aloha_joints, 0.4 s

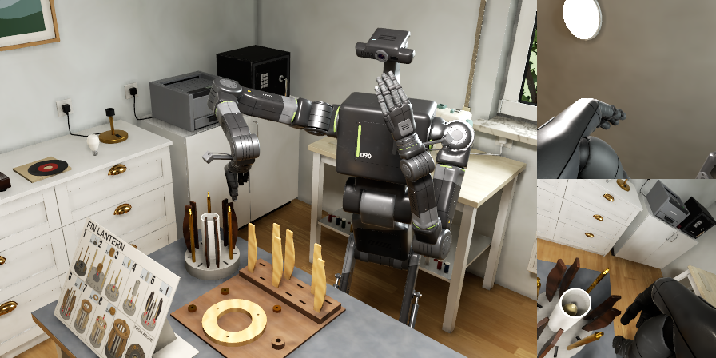R joints 123 56 -126 104 -73 115 3, 352 -382 1107, 2 0 -100, -78 -63 -1, 7, tips 15 31 124, 15 62 125, 6 44 74, -10 40 66, -22 39 59. L joints 29 -2 -18 136 -60 25 -168, 221 38 1453, -58 -62 53, -65 -4 -76, 96, tips 15 12 123, 21 -106 124, 4 -106 125, -13 -107 122, -28 -104 102. Torso joints 381. Base. Camera 1668 295 1885, -83 -35 -44, -39 92 0
[0.499, -0.031, -0.310, 2.369, -1.050, 0.431, -2.927, 1.00, 0.015, 0.012, 0.123, 0.021, -0.106, 0.124, 0.004, -0.106, 0.125, -0.013, -0.107, 0.122, -0.028, -0.104, 0.102, 2.143, 0.971, -2.194, 1.817, -1.280, 2.003, 0.049, 0.07, 0.015, 0.031, 0.124, 0.015, 0.062, 0.125, 0.006, 0.044, 0.074, -0.010, 0.040, 0.066, -0.022, 0.039, 0.059, 0.381, 0.000, 0.000, 0.000]

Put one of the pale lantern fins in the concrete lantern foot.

[0.500, -0.030, -0.312, 2.370, -1.052, 0.430, -2.927, 1.00, 0.015, 0.012, 0.123, 0.021, -0.106, 0.124, 0.004, -0.106, 0.125, -0.013, -0.107, 0.122, -0.028, -0.104, 0.102, 2.048, 0.865, -2.185, 1.587, -0.881, 1.820, 0.688, 0.09, 0.015, 0.030, 0.124, 0.015, 0.063, 0.125, 0.006, 0.044, 0.074, -0.010, 0.040, 0.066, -0.022, 0.039, 0.059, 0.381, 0.000, 0.000, 0.000]
